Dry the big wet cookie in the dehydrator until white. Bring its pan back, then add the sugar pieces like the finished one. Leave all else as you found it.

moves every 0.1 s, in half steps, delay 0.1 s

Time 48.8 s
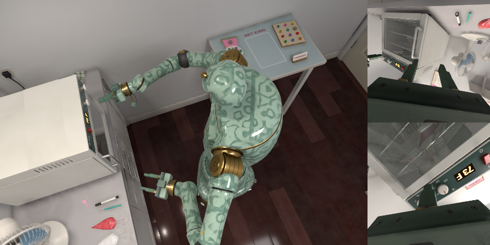C565 R378768404407514466526460412000e482773469 L430795313404512524476500403052e502754239

R535556415537492491500e477498462
R535556417539494493500e476498456
R535554421537494493500
R528544432531494493500
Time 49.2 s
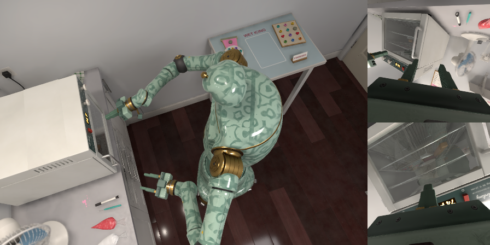C565 R385780386410529468529484406000e478773461 L431795313404512524476500403052e502754239

R522534448525496494500
R512518473514498497500
R505508492
hold
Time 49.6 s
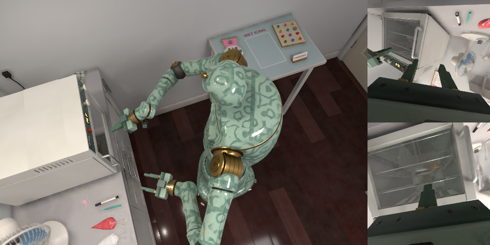C565 R389787375412537471531500405000e475774453 L431795313404512524476500403052e502754239

hold
hold
hold
hold
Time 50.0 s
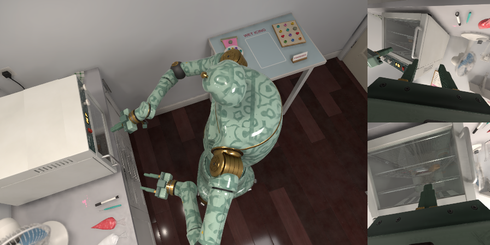C565 R389788375412537471531500405000e475774453 L431795313404512524476500403052e502754239

R502498500
hold
hold
hold
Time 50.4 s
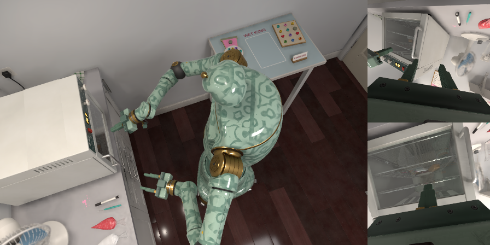C565 R390787375412537471531500405000e475774453 L431795313404512524476500403052e502754239

hold
hold
hold
hold
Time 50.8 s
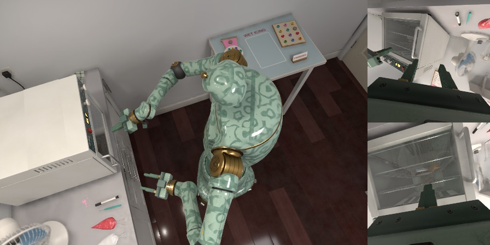C565 R390787375412537471531500405000e475774453 L431795313404512524476500403052e502754239

hold
hold
hold
hold
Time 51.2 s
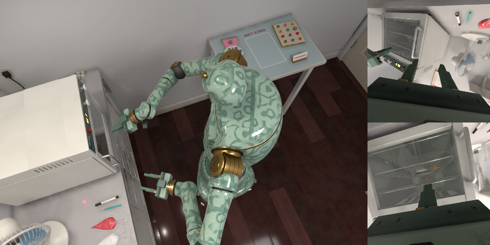C565 R390787375412537471531500405000e475774453 L431795313404512524476500403052e502754239

hold
hold
hold
hold
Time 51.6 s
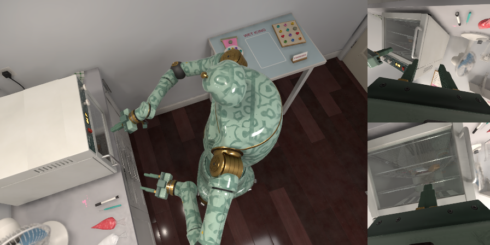C565 R390787375412537471531500405000e475774453 L431795313404512524476500403052e502754239

hold
hold
hold
hold
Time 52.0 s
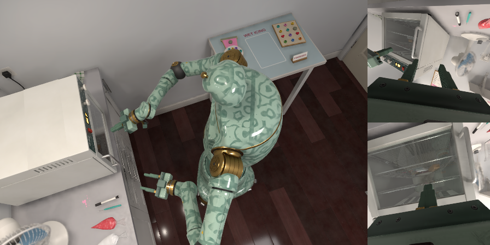C565 R390787375412537471531500405000e475774453 L431795313404512524476500403052e502754239

hold
hold
hold
hold
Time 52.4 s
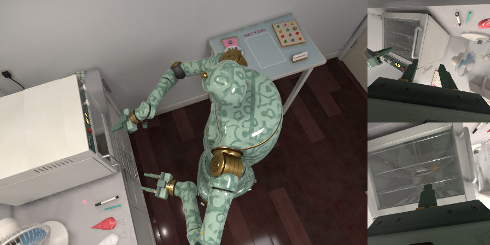C565 R390787375412537471531500405000e475774453 L431795313404512524476500403052e502754239

hold
hold
hold
hold
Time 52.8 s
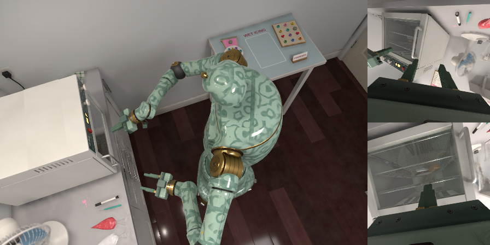C565 R390787375412537471531500405000e475774453 L431795313404512524476500403052e502754239

hold
hold
hold
hold
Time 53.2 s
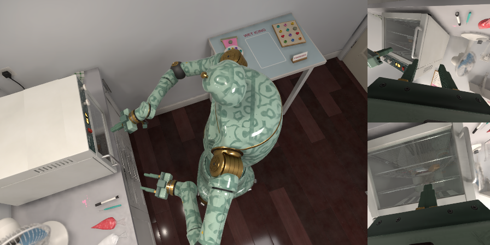C565 R390787375412537471531500405000e475774453 L431795313404512524476500403052e502754239

hold
hold
hold
hold
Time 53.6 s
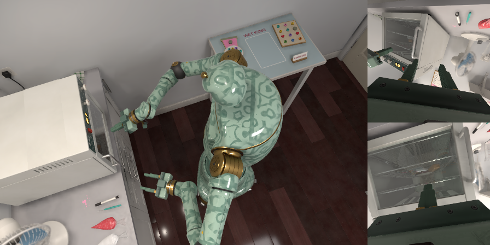C565 R390787375412537471531500405000e475774453 L431795313404512524476500403052e502754239

hold
hold
hold
hold
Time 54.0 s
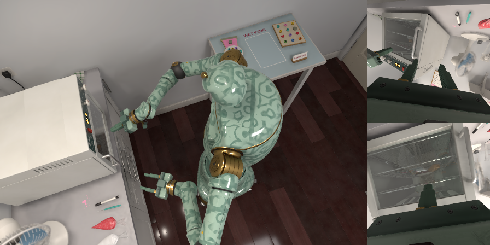C565 R390787375412537471531500405000e475774453 L431795313404512524476500403052e502754239

hold
hold
hold
hold
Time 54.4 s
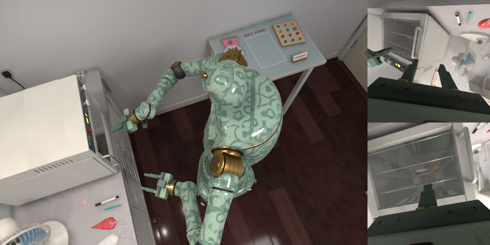C565 R390787375412537471531500405000e475774453 L431795313404512524476500403052e502754239

hold
hold
hold
hold
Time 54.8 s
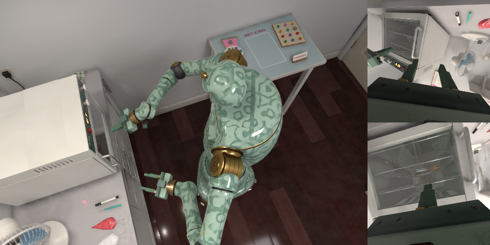C565 R390787375412537471531500405000e475774453 L431795313404512524476500403052e502754239

hold
hold
hold
hold
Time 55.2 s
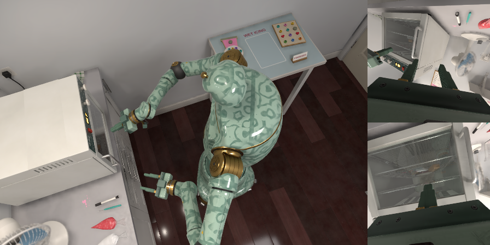C565 R390787375412537471531500405000e475774453 L431795313404512524476500403052e502754239

hold
hold
hold
hold
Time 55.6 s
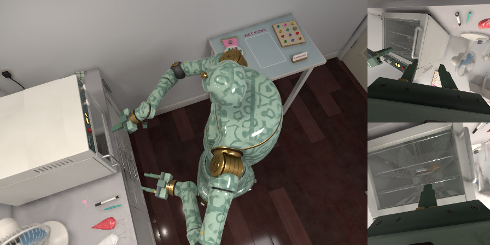C565 R390787375412537471531500405000e475774453 L431795313404512524476500403052e502754239

hold
hold
hold
hold
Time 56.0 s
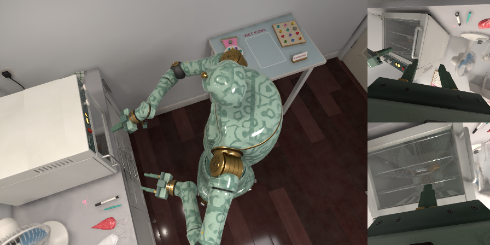C565 R390787375412537471531500405000e475774453 L431795313404512524476500403052e502754239

hold
hold
hold
hold
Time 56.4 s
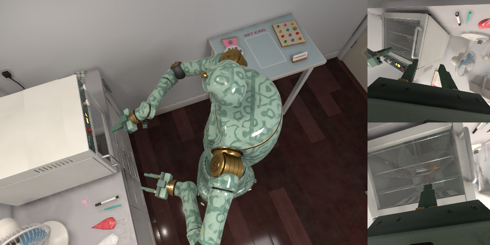C565 R390787375412537471531500405000e475774453 L431795313404512524476500403052e502754239

hold
hold
hold
hold
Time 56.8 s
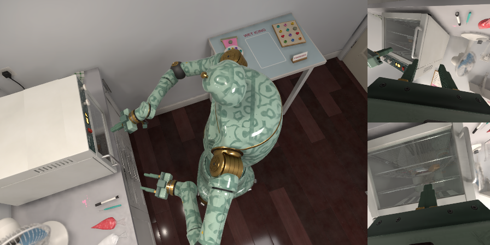C565 R390787375412537471531500405000e475774453 L431795313404512524476500403052e502754239

hold
hold
hold
hold
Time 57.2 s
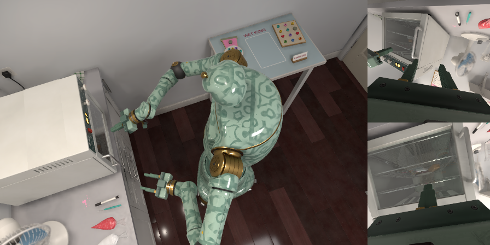C565 R390787375412537471531500405000e475774453 L431795313404512524476500403052e502754239

hold
hold
hold
hold
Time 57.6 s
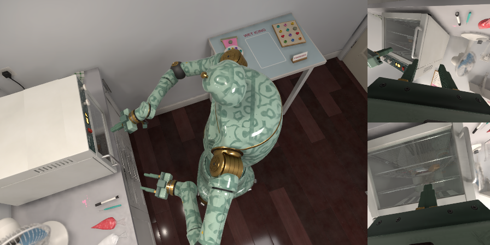C565 R390787375412537471531500405000e475774453 L431795313404512524476500403052e502754239

hold
hold
hold
hold
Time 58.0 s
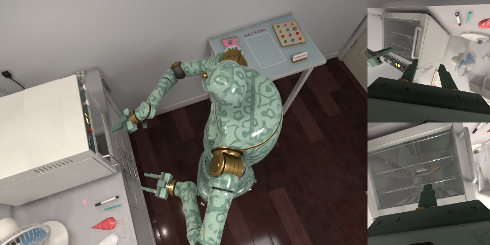C565 R390787375412537471531500405000e475774453 L431795313404512524476500403052e502754239

hold
hold
hold
hold
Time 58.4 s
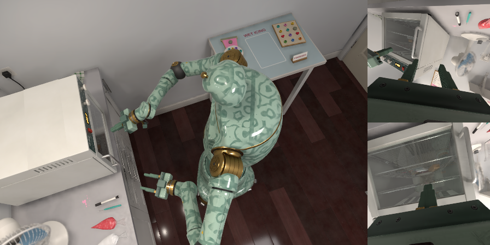C565 R390787375412537471531500405000e475774453 L431795313404512524476500403052e502754239

hold
hold
hold
hold
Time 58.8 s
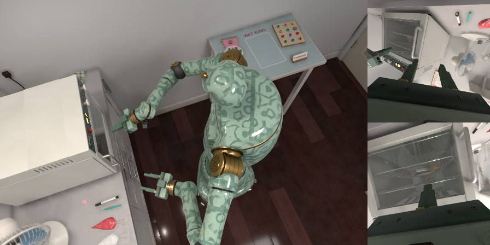C565 R390787375412537471531500405000e475774453 L431795313404512524476500403052e502754239

hold
hold
hold
hold
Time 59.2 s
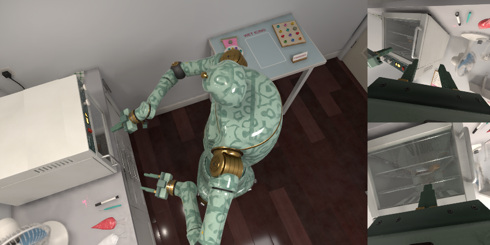C565 R390787375412537471531500405000e475774453 L431795313404512524476500403052e502754239

hold
hold
hold
hold
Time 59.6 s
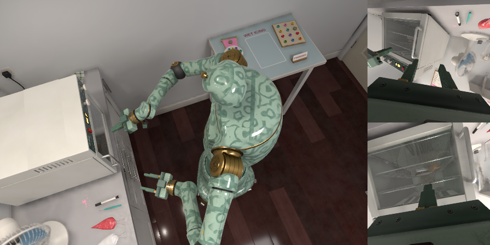C565 R390787375412537471531500405000e475774453 L431795313404512524476500403052e502754239

hold
hold
hold
hold
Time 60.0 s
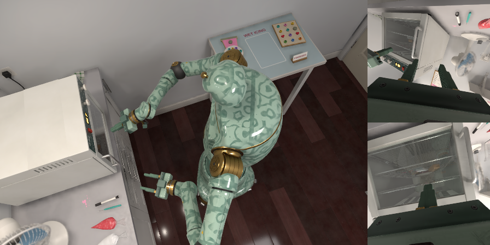C565 R390787375412537471531500405000e475774453 L431795313404512524476500403052e502754239

hold
hold
hold
hold
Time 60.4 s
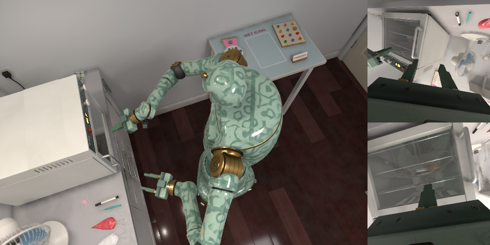C565 R390787375412537471531500405000e475774453 L431795313404512524476500403052e502754239

hold
hold
hold
hold
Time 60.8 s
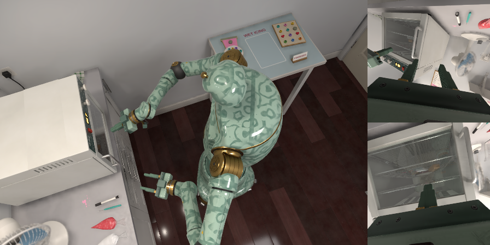C565 R390787375412537471531500405000e475774453 L431795313404512524476500403052e502754239

hold
hold
hold
hold
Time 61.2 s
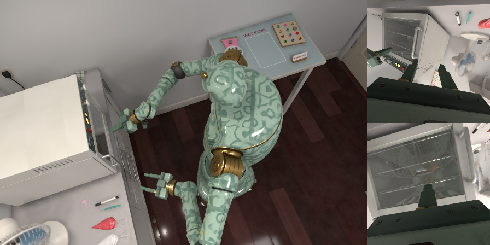C565 R390787375412537471531500405000e475774453 L431795313404512524476500403052e502754239

hold
hold
hold
hold
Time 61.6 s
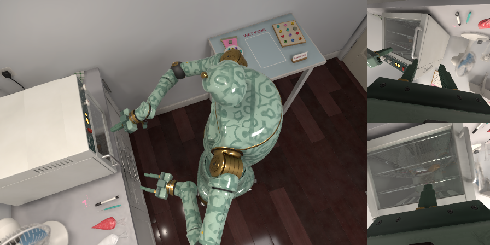C565 R390787375412537471531500405000e475774453 L431795313404512524476500403052e502754239

hold
hold
hold
hold
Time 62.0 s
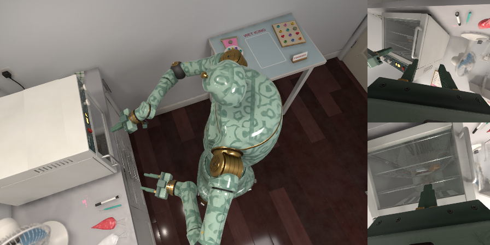C565 R390787375412537471531500405000e475774453 L431795313404512524476500403052e502754239

hold
hold
hold
hold
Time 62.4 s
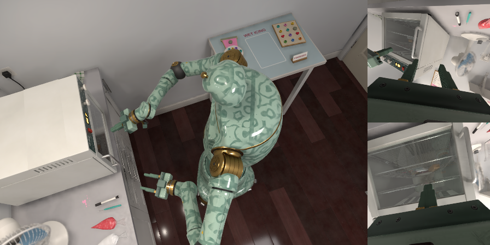C565 R390787375412537471531500405000e475774453 L431795313404512524476500403052e502754239

hold
hold
hold
hold
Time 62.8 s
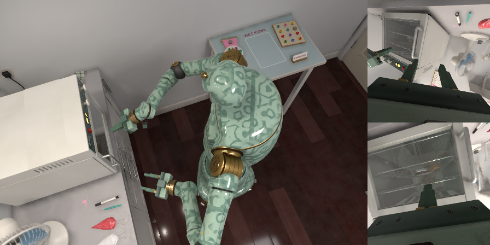C565 R390787375412537471531500405000e475774453 L431795313404512524476500403052e502754239

hold
hold
hold
hold
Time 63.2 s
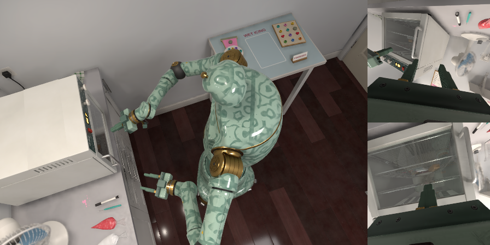C565 R390787375412537471531500405000e475774453 L431795313404512524476500403052e502754239

hold
hold
hold
hold
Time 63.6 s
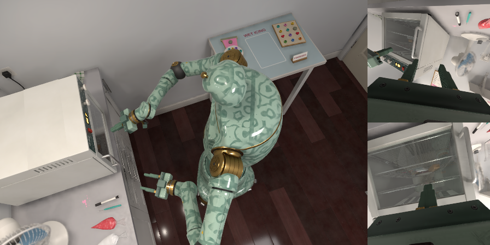C565 R390787375412537471531500405000e475774453 L431795313404512524476500403052e502754239

hold
hold
hold
hold
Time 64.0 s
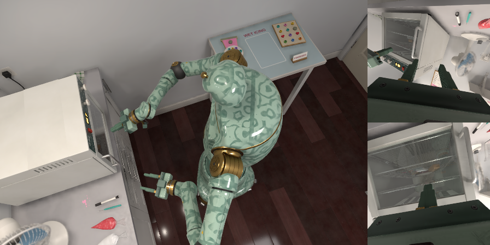C565 R390787375412537471531500405000e475774453 L431795313404512524476500403052e502754239

hold
hold
hold
hold
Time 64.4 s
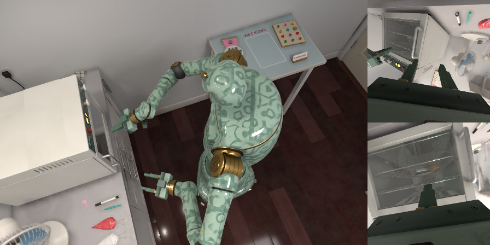C565 R390787375412537471531500405000e475774453 L431795313404512524476500403052e502754239

hold
hold
hold
hold
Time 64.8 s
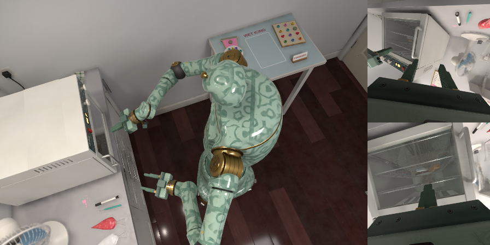C565 R390787375412537471531500405000e475774453 L431795313404512524476500403052e502754239

hold
hold
hold
hold
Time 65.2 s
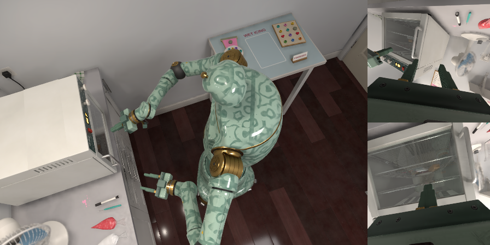C565 R390787375412537471531500405000e475774453 L431795313404512524476500403052e502754239

hold
hold
hold
hold
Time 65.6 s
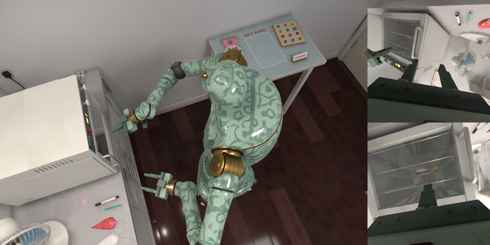C565 R390787375412537471531500405000e475774453 L431795313404512524476500403052e502754239

hold
hold
hold
hold
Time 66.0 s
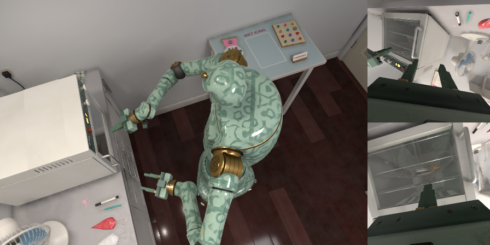C565 R390787375412537471531500405000e475774453 L431795313404512524476500403052e502754239

hold
hold
hold
hold
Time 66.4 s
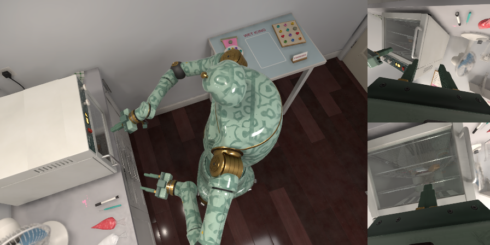C565 R390787375412537471531500405000e475774453 L431795313404512524476500403052e502754239

hold
hold
hold
hold
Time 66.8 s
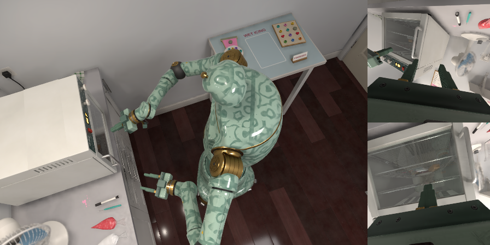C565 R390787375412537471531500405000e475774453 L431795313404512524476500403052e502754239

hold
hold
hold
hold
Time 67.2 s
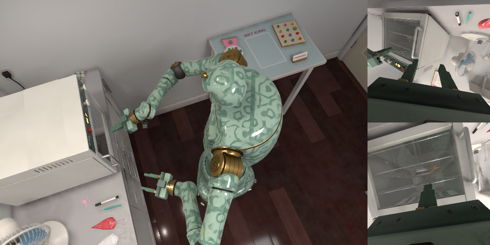C565 R390787375412537471531500405000e475774453 L431795313404512524476500403052e502754239

hold
hold
hold
hold
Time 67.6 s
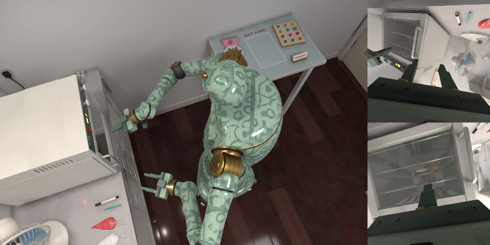C565 R390787375412537471531500405000e475774453 L431795313404512524476500403052e502754239

hold
hold
hold
hold
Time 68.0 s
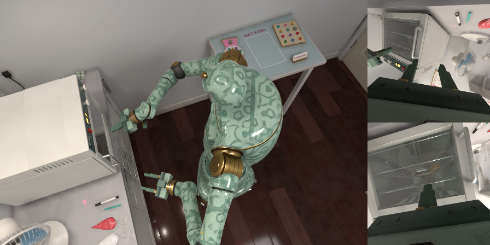C565 R390787375412537471531500405000e475774453 L431795313404512524476500403052e502754239

hold
hold
hold
hold
